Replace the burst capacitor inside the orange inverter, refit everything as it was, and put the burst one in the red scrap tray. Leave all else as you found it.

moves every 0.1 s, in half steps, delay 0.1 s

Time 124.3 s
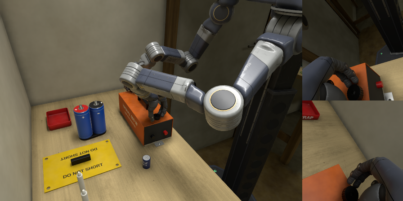C531 R479618478500600499416500555035t515522624i524572625m506572626r490540566l479539559e553596517 L508618420500600500431500427036t515479625i524428625m506428625r490460566l478460559e548567358

L504500500
hold
Rt500504500i500495500m500494499 Lt500494500i500505500m500505500
hold
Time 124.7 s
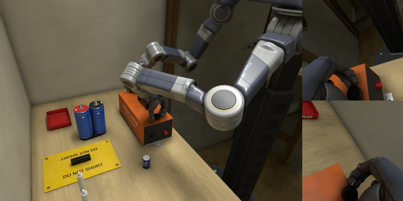C531 R480618478500600499416500555035t515522624i524572625m506572626r490540566l479539559e552595517 L509618420500600500431500427036t515479625i524428625m506428625r490460566l478460559e547567358

Ri500495500m500494500 Lt500494500i500505500m500505500
Rt501505499i500498499m500498499 Lt501489497i499505499m500505498r500500499
Rt503528491i498487496m499487495r500500498l500501498 Lt502473490i498512496m500512495r500500497l501500498
Rt506546477i497477491m499478489r500500497l501500497 Lt504462483i497517494m499518492
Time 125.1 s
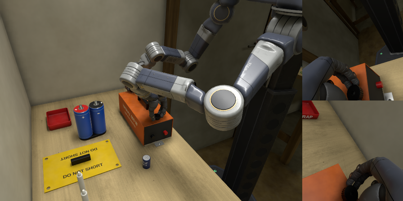C531 R479618478500600500416500554025t515527624i523566625m506567625r490540565l479539559e552595517 L508618420500600500431500427024t515472624i524434625m506432625r490460565l479460559e547567358

R502498500500490500500t507550470i497474489m499474486r500500497l501500497 L504498502500490500500t504467486i498515495m499516493r500500497l501500497
R502498502502446500500t506545476i497476490m499476488r500500497l501501497 L504500502500446500500t503474491i498512497m500514495r500500497
R502498502502404500500t504538483i496482494m500479491r500500497l501500498e558510539 L502500502500404500500t503475491l500500498e580542457
R502498504500386500500t502533486i494488496m503483493r500500497l500500498 L502500502500386502500r500500497l500500498
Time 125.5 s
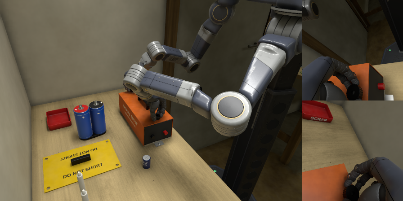C531 R480618477501600501402501519020t518529624i526562624m502565624r490540561l479540555e559597521 L508618420500600500463500407024t515471624i524434625m506432625r491460561l479460556e557572353

R502500504498382500500t499528489i496489496m504486494r500501497l500500498 L502500502498382502500t502476491m500513495l500500498
R500500502498382500500t498521493i497491497m501488496l500500498e496472567 L500500502500382500500t502479493i499510497m500511496r499500497l500499498e600552493
R500500504498384500500t497515496i498494498m500491497r500501497l500501498 L500502500500384500500t502482494i499509497m500510496l500499498
R498500504498388500500t498511497i498497499m500493498l500501498 L500500500500388500500t502484496i499508498m500509497r500499498l500499498
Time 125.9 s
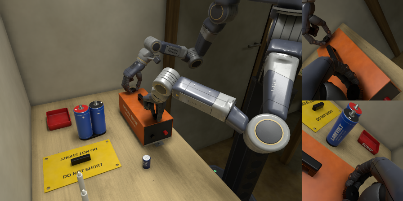C531 R480618477501600501423501437022t516528624i524563625m506567625r490541558l479540553e560592535 L509618421500600499549499413024t515472624i524434625m506432625r490460558l479459553e578584351

R498500504498392500500t498508498i498499500m501495498r500501498 L500500500500392500500t502486496i498507498l500499498
R498500502498390500500t498510498i499498500m501494498l500501499 L498500500500392500500t502482495i498509498m499511497r500499499
R498500502498388500500t498515496i499494499m500491497r500501500 L498500498498390500500t502480494m499511496r499499499
R498500500498394500500t499525492i498489497m500487495 L500500498498394500500t502478493i498510497m499511496r499499499
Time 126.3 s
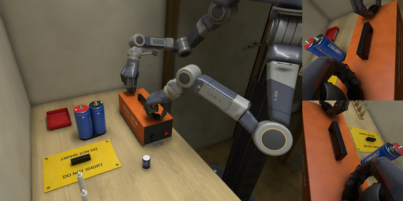C531 R480618478501600501495501400024t516527624i524565625m506567625r490542556l478541551e543579540 L509618421501600501597500476024t515473624i524434625m506433625r490459557l478459551e589597368

R498500500498402500500t499527490i498488496m500486494 L500500496498400500500t502479493i498509497m500510496r500499499
R498500498500404500500t499525491i498489496r499501499 L502500496498404500500t502480494i499508497r500498499e446504541
R498500496500406500500t499523492m499487495 L502500496498406500500t501482495i499507498m500509497
R500498496500408500500t498522493i498490497 L502500496498408500500t501480494i499510497m500510496
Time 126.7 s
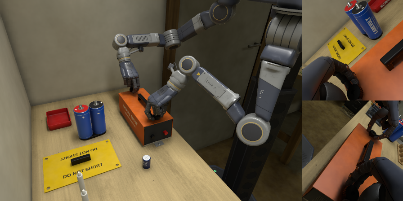C531 R480618478501600501562500422022t516528624i524564625m506567625r490543556l478541551e526568532 L508618421500600500588500548024t516472624i524434625m506433625r490457556l478458551e580599380

R500498496498438500500t498521493e454462458 L502498496498438500500t501475492i498512497m500512496
R499498494500474500500t498520493i498491497 L502498496500476500500t501475491m500512495
Rt497519494m501488495 Li498511497
Rt497518494 Lt501477492i498510497m500511496
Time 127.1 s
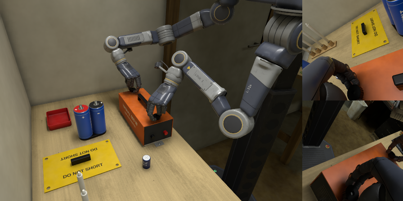C531 R480618479501600501582500442023t516528624i524565625m505567625r490543556l478541551e521563527 L508618421500600500571500571024t516472624i524435625m506433625r490457556l478458551e572597383

Rt497516495i498493498m500490496 Lt500481495i498508498m500509497
R502498496498504500500t499507498i499497499m499496498 L502500496500504500500t500492498i499503499m500504499
R502498496498510500500t501500500i500501500m499500500 L502500496500510500500t500501500i500499500m500499500
R501500494500538502500t500498500i500502500m500502500 L504500496500540500500t500501500i500498500m500498500e532506479
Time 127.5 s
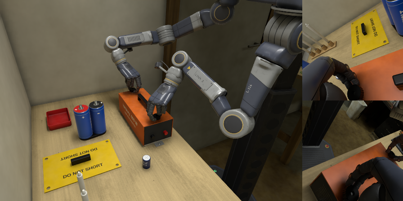C531 R480618479501600500580499440025t516527624i524566625m506568625r490543556l478541551e521564528 L508618421500600500573500569026t517474625i524434625m507433625r490457556l478458551e573598383

R501500494502572502500t500497500i500503500m500503500 L504502496500576500500t499502500i500497500m500497500
R502498496500590500500t500497500i500503500m500504500 L504500498500594500500t499503500i500496500m500496500e584514474
R504498500500594500500t500497500m500502500 L502496502500596500500
R502498500500594500500e578550537 L502498502502596500500i500498500r500501501l500500501e545494462
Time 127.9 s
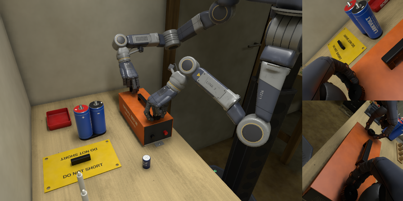C531 R479618478501600501538500408032t516523624i525569625m506572625r490543556l478541551e530571535 L508618420501600499598500522033t516477625i524430625m507429625r490457556l478458551e585600378

R502498500500598500500i500501500r500500501 L502498502502600500500i500499500r500502504
R502500498500606500500r500499502l500499501 L502498500502606502500r500501503l501502505
R502500498500610502500t499500500i499501500r500498506l501498505 L502500498502610502500t499500500r500501506l500501503
R504498498500608502500i499501500r500499504l501499504 L504500498502612500500l501503504
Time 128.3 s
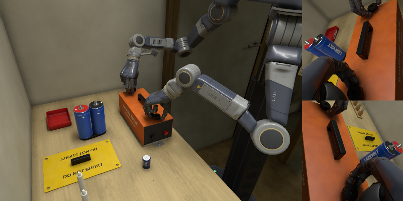C531 R479619478501600500453501412034t516522624i524571625m506572625r490542559l478540553e553586540 L508619421500600499579499439035t516478625i524429625m507428625r490459560l478460555e586592360

R504498498500610500500r501497504l500499503 L502498500502612500500l501502503
R502498498502614500500i500501500r501498504l501499503e537542442 L500496500502614500500r500500502l501501503
R502500500502614500500 L500496500502616500500r500500502
R502500500502616500500r500500502l501499502 L500496502502616498500r500500502
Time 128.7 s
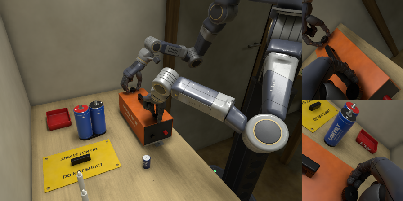C531 R479618478501600500403500477034t515522624i524572625m506572625r491539564l479539557e563596528 L508618420500600499505499400035t515478625i524429625m507428625r490459564l479462558e568578350

R502502502502616500500r499501501l500500502e453502450 L500498502502616498500l500499501
R502502502502614500500r499501501 L500498502502614500500r500501501
R502500502502582500500r500501501 L502498502502580500500
R504498500502534500500 L502496502502532500500
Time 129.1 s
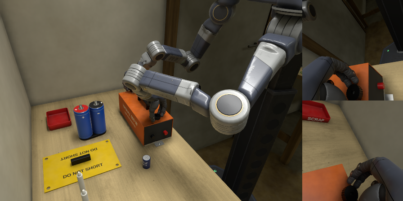C531 R479618478500600499415501552035t515522624i524572625m506572625r490540566l479539559e553595518 L508618421501600500433500426035t515478625i524429625m507428625r490460566l479461559e548568358

L504498500500506502500
hold
hold
hold
